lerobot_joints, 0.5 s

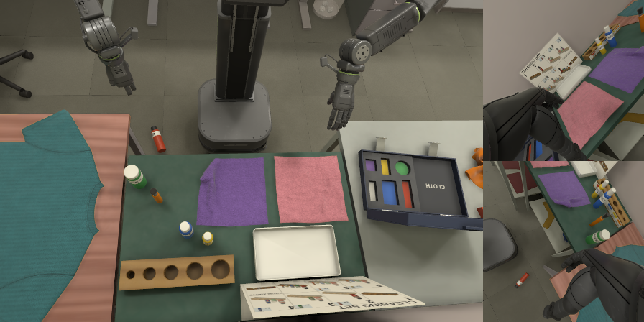R joints 41 91 -47 117 88 -82 6, 349 -410 1013, -53 -19 -83, 78 28 -56, 66, tips 13 0 105, 20 79 105, 5 79 105, -8 33 56, -18 33 50. L joints 103 70 -120 130 -140 52 -109, 475 237 1002, 10 -1 -100, -98 14 -10, 81, tips 13 10 103, 18 -89 104, 3 -90 105, -11 -90 102, -24 -88 86. Torso joints 782. Base. Camera 947 -152 1814, -36 11 -93, 5 99 9
{"right_j1.pos": 41.1, "right_j2.pos": 90.8, "right_j3.pos": -46.8, "right_j4.pos": 116.7, "right_j5.pos": 87.8, "right_j6.pos": -81.8, "right_j7.pos": 6.2, "right_grip.pos": 82, "right_thumb_x.pos": 12.7, "right_thumb_y.pos": 0.0, "right_thumb_z.pos": 104.7, "right_index_x.pos": 19.6, "right_index_y.pos": 79.0, "right_index_z.pos": 105.4, "right_middle_x.pos": 5.2, "right_middle_y.pos": 79.0, "right_middle_z.pos": 105.3, "right_ring_x.pos": -8.3, "right_ring_y.pos": 33.5, "right_ring_z.pos": 55.7, "right_little_x.pos": -18.1, "right_little_y.pos": 32.9, "right_little_z.pos": 50.2, "left_j1.pos": 102.8, "left_j2.pos": 70.4, "left_j3.pos": -119.9, "left_j4.pos": 129.9, "left_j5.pos": -140.5, "left_j6.pos": 52.3, "left_j7.pos": -108.5, "left_grip.pos": 100, "left_thumb_x.pos": 12.7, "left_thumb_y.pos": 10.3, "left_thumb_z.pos": 103.3, "left_index_x.pos": 17.7, "left_index_y.pos": -89.0, "left_index_z.pos": 104.3, "left_middle_x.pos": 3.3, "left_middle_y.pos": -89.5, "left_middle_z.pos": 105.2, "left_ring_x.pos": -10.5, "left_ring_y.pos": -90.1, "left_ring_z.pos": 102.1, "left_little_x.pos": -23.7, "left_little_y.pos": -87.9, "left_little_z.pos": 85.7, "t1.pos": 781.6, "forward.pos": 0.0, "left.pos": 0.0, "turn_left.pos": 0.0}

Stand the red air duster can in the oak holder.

{"right_j1.pos": 41.0, "right_j2.pos": 91.4, "right_j3.pos": -46.9, "right_j4.pos": 116.9, "right_j5.pos": 88.1, "right_j6.pos": -81.4, "right_j7.pos": 6.0, "right_grip.pos": 82, "right_thumb_x.pos": 12.9, "right_thumb_y.pos": 0.0, "right_thumb_z.pos": 104.5, "right_index_x.pos": 19.5, "right_index_y.pos": 78.4, "right_index_z.pos": 105.4, "right_middle_x.pos": 5.2, "right_middle_y.pos": 79.2, "right_middle_z.pos": 105.3, "right_ring_x.pos": -8.1, "right_ring_y.pos": 33.5, "right_ring_z.pos": 55.8, "right_little_x.pos": -17.9, "right_little_y.pos": 32.9, "right_little_z.pos": 50.5, "left_j1.pos": 102.9, "left_j2.pos": 70.5, "left_j3.pos": -119.9, "left_j4.pos": 130.5, "left_j5.pos": -140.7, "left_j6.pos": 52.8, "left_j7.pos": -108.2, "left_grip.pos": 100, "left_thumb_x.pos": 12.7, "left_thumb_y.pos": 10.3, "left_thumb_z.pos": 103.3, "left_index_x.pos": 17.7, "left_index_y.pos": -89.0, "left_index_z.pos": 104.3, "left_middle_x.pos": 3.3, "left_middle_y.pos": -89.5, "left_middle_z.pos": 105.2, "left_ring_x.pos": -10.5, "left_ring_y.pos": -90.1, "left_ring_z.pos": 102.1, "left_little_x.pos": -23.7, "left_little_y.pos": -87.9, "left_little_z.pos": 85.7, "t1.pos": 781.7, "forward.pos": -43.7, "left.pos": -51.1, "turn_left.pos": 0.3}
